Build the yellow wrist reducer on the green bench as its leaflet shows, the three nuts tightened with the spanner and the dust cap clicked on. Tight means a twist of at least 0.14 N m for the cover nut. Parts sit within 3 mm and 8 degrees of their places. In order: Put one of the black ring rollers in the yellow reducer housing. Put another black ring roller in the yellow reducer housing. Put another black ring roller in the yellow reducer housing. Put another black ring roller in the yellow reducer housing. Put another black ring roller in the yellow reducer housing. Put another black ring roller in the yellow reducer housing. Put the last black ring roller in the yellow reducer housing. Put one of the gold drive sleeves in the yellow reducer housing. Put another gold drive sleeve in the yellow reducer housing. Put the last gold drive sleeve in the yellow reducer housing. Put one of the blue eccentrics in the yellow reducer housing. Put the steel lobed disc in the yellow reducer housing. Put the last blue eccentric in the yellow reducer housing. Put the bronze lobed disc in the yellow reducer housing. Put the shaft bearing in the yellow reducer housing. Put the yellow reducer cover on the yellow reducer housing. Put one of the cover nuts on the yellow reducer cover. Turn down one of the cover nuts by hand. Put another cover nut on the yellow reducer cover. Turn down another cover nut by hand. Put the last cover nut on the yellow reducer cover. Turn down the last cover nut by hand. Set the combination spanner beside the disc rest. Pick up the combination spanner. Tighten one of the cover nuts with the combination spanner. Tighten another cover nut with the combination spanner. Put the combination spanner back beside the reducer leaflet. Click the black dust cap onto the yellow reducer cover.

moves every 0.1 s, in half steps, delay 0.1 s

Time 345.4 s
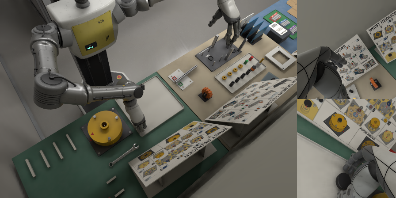C562 R493753349500600500546500411050t513518634i525584636m507583635r489543571e415654340 L578658418500600500440500580104t509510633i525388635m507387635r489387631e565660510

Rt501505500i500494500m500495500
Rt501504500i500494500m500495500
Rt501504500i500494500m500495500
Rt501504500i500494500m500495500
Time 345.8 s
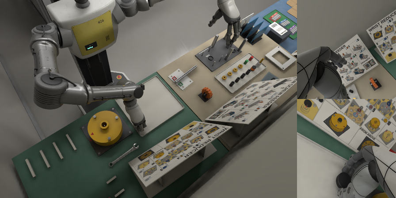C562 R493753349500600500546500411036t514524634i525576636m507577635r489543571e416654340 L578658418500600500440500580104t509510633i525388635m507387635r489387631e565660510

Rt500499500i500499500m500495500
Rt500503499i500497499m500499499
Rt501516496i499491497m500494497r500500498
Rt503526493i499488496m500491496r500500497
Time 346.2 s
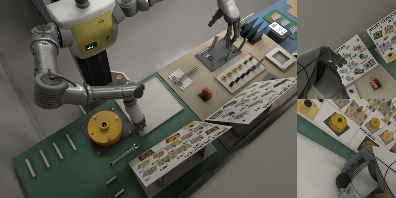C562 R493753349500600500546500411034t514523634i526573636m507574635r489543571e416654340 L578658418500600500440500580104t509510633i525388635m507387635r489387631e565660510

Rt502524494r500500497
Rt502523494i498488497r500500497
R497484501t502523494m499490497r500500497
R497466501t502524494i498487497r500500497
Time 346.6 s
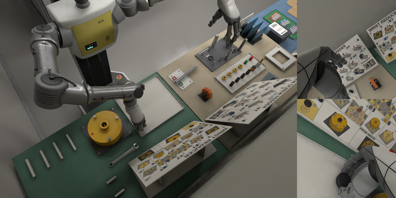C562 R493753349500600500546500411031t515526634i526573635m507573635r489544567e416654340 L578658418500600500440500580104t509510633i525388635m507387635r489387631e565660510

R497438501t502525493r500501497
R496416500t502525493i498486496m500489496r500501497
R482406499t502526492i497485496m500488496r500501497
R460410492t503529491i497484495m500487495r500501497
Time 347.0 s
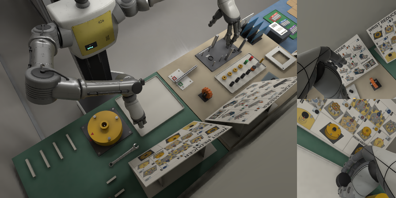C562 R492739349500600499546499411031t515526634i526573636m506573635r489545563e412647341 L578658418500600500440500580104t509510633i525388635m507387635r489387631e565660510

R432436485502502501500t503530490i497483495
R409468480t503530490i498483495r500501499
R397492477502504501500t503530490r500501499e407488491
R393500475t503530490e401492494
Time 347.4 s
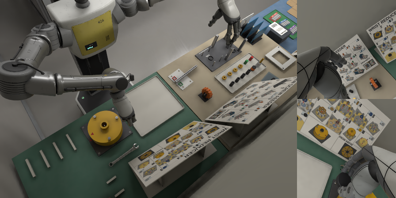C562 R478728346500600500545500411031t515526634i526573636m507573635r489546561e395639341 L578658418500600500440500580104t509510633i525388635m507387635r489387631e565660510

R395502476t503530490
R399504478499502502500t503530490
R414504483499504502500t503530490
R436502487t503530490
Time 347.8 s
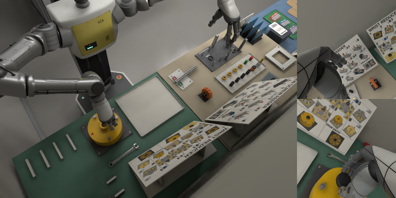C562 R455729341500600500543500410030t515526634i526573636m507573635r489546560e369639340 L578658418500600500440500580104t509510633i525388635m507387635r489387631e565660510

R463500492t503530490
R483500497t503530490
Rt503530490
Rt503530490
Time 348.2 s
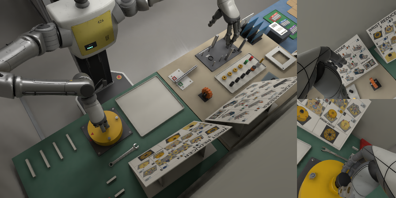C562 R450729339500600500542500409030t515526634i526573636m507573635r489546560e364640341 L578658418500600500440500580104t509510633i525388635m507387635r489387631e565660510

Rt502530490
Rt502530490
R499500502t502530490
R499502502t502530490
R499506502t502530490
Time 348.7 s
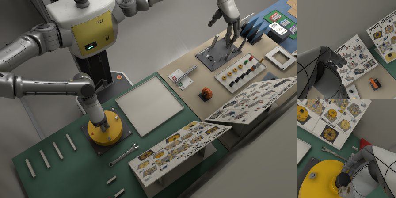C562 R450729339499600500542500409030t515526634i526573636m507573635r489546560e364640341 L578658418500600500440500580104t509510633i525388635m507387635r489387631e565660510

R496508502t502530490
R496508502t502530490
R496508502t502530490
R499508502t502530490
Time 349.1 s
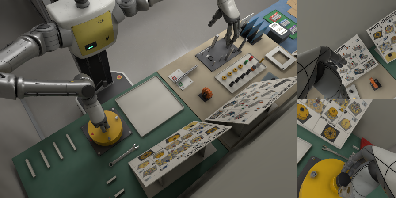C562 R450732340499600500542500409030t515526634i526573636m507573635r489546560e365641340 L578658418500600500440500580104t509510633i525388635m507387635r489387631e565660510

R499506502t502530490
R497506501t502530490
Rt502530490
Rt502530490
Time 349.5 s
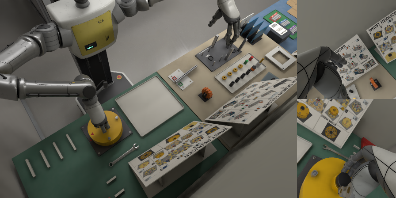C562 R450733340499600500542500409030t515526634i526573636m507573635r489546560e365641340 L578658418500600500440500580104t509510633i525388635m507387635r489387631e565660510

Rt502530490
Rt502530490
Rt502530490
Rt502530490
R497502501t502530490
R499506502t502530490
R499510502t502530490
R497514501t502530490e511502497
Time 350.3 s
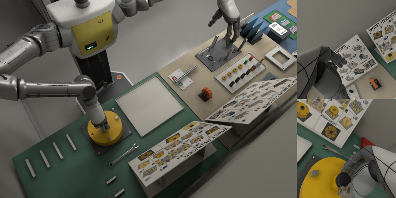C562 R450733340500600500542500409030t515526634i526573636m507573635r489546560e366642339 L578658418500600500440500580104t509510633i525388635m507387635r489387631e565660510

R497518501t502530490
R497522501t502530490
R497522501t503531490
Rt503531490
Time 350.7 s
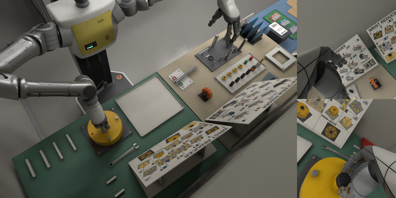C562 R450734339500600499542499409031t514526634i526572635m507573633r489546560e366641339 L578658418500600500440500580104t509510633i525388635m507387635r489387631e565660510

Rt503531490
Rt503531490
R496516502t503531490
R496508502t503531490
R497502501t503531490
R497496501t503531490
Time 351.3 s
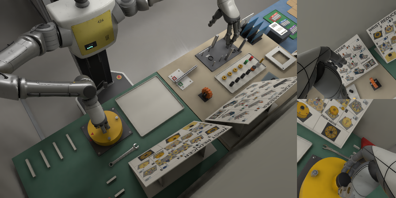C562 R450734339500600499542499409031t515526634i526572635m507573634r489546560e366641340 L578658418500600500440500580104t509510633i525388635m507387635r489387631e565660510

R496494502t503531490
Rt503531490
Rt503531490m499487495
Rt503531490
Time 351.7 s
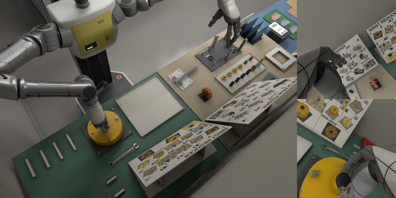C562 R450733339499600500542500409030t515526634i526572636m507573634r489546560e366641340 L578658418500600500440500580104t509510633i525388635m507387635r489387631e565660510

Rt503530490
Rt503530490
Rt503530490
Rt503530490
R497498501t503530490
Rt503530490
Rt503530490
Rt503530490
Rt503530490
Rt503530490
Rt503530490m500486495
Rt503530490
Rt503530490
Rt501519495i498490497m500492497
Rt500503500i500498500m500499500
Rt500499500i500501500m500501500
hold
Ri500501500m500500499
Rt500500499m500501500
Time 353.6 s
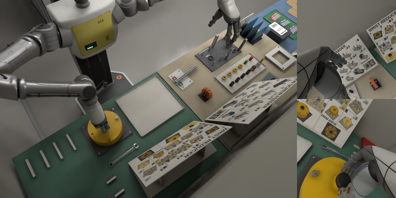C562 R450733339499600500542500409035t514524634i527575636m507575635r489546560e366641340 L578658418500600500440500580104t509510633i525388635m507387635r489387631e565660510

Rt499496500i500504500m500504500
Rt499494500i499509499m500508500r500498504
Rt499496500i499507499m500506500r500497507
Rt500499500i499503500r500497507
R499492502t500499500i500501500m500501500r500499506
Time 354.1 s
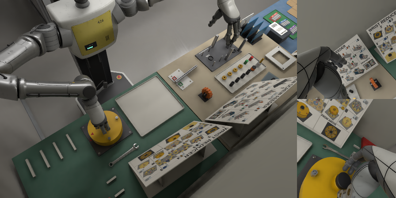C562 R450733339499600500542500409047t513519634i526582635m507582635r489544565e366641340 L578658418500600500440500580104t509510633i525388635m507387635r489387631e565660510

R499474502t499496500i500504500m500504500r500500504
R496452502t500498500i500503500m500503501r500501503
R492430509t499495500i500505500m500505500
R484420518t499493500i500507500m500507500r500500501
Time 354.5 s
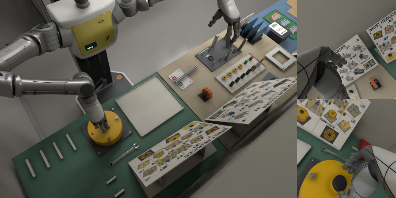C562 R450727340500600500542500409053t513517634i526586635m507585635r489543570e363639341 L578658418500600500440500580104t509510633i525388635m507387635r489387631e565660510

R473416533t498490500i500509500m500510500
R464420544t498490500i500510500m500510500e455470531
R463426550m500507500e458472531
R465436547e463478527
